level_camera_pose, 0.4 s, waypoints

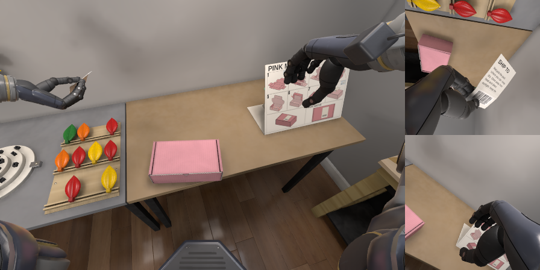R 201 225 295, -5 98 17, -28 -17 94, 50, tips 15 14 124, 21 79 125, 4 79 125, -12 80 122, -28 82 109. L -370 311 441, 52 0 85, -32 -93 19, 0, tips 15 -42 123, 20 -53 125, 5 -51 125, -13 -47 122, -28 -50 109. Base. Head 0 52. Camera 1433, 0 79 61, 100 0 0
R550556324495598517472483594050t500500500i500500500m500500500r500500500l500500500 L408578360552500585468407519000t500500500i500500500m500500500r500500500l500500500 B500500500 E500500

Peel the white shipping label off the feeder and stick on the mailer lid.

R551556324495599516472483594050 Lt498485493i500511495m500509495 B480512529
